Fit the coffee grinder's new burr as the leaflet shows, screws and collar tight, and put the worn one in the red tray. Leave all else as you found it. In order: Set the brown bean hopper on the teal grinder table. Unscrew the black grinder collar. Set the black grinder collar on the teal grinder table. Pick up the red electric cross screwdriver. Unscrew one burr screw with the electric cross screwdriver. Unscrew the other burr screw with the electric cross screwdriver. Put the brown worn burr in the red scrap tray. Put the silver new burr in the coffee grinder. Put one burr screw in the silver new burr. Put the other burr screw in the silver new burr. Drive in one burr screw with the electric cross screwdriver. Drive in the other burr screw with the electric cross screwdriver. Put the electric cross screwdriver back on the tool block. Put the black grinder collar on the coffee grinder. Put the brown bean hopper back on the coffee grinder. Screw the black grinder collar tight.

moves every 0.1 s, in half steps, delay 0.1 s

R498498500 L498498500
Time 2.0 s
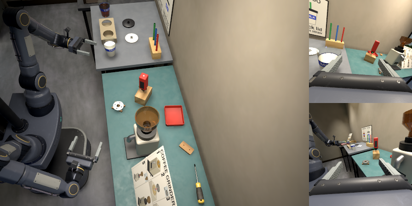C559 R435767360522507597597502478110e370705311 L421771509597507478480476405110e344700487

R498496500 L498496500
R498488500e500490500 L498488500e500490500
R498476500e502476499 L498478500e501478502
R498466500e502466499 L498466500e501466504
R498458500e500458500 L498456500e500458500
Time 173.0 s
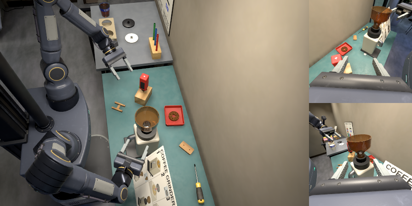C559 R493743347532526591594500467076e437659294 L474747441554557438425500434074e397650468

hold
hold
hold
hold
hold
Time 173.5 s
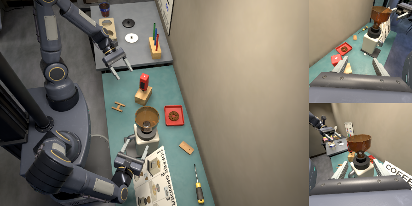C559 R493743347532526591594500467076e437659294 L474747441554557438425500434074e397650468

hold
hold
hold
hold
hold
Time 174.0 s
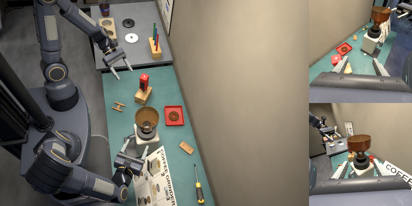C559 R493743347532526591594500467076e437659294 L474747441554557438425500434074e397650468

done
